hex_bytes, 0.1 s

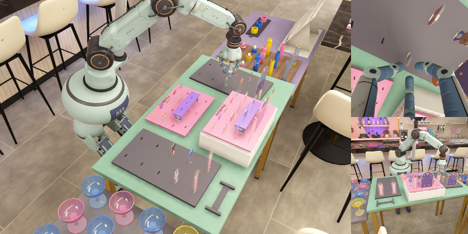R 275 924 1286, 0 100 -1, 82 0 -58, 25, tips 0 -20 146, 18 10 146, -18 10 146. Base. Camera 1019, 1 69 72, 100 -1 0

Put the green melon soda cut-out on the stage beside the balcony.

806807848800800800D698008198007EC7F38008137F2800800800800
